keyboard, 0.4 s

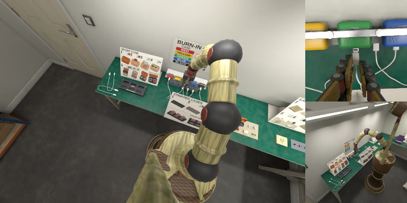R 301 963 536, 0 100 0, 94 0 -35, 11. Base. Camera 1093, 0 93 36, 100 0 0

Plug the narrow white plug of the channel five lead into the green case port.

> d3 r1 w7 x11
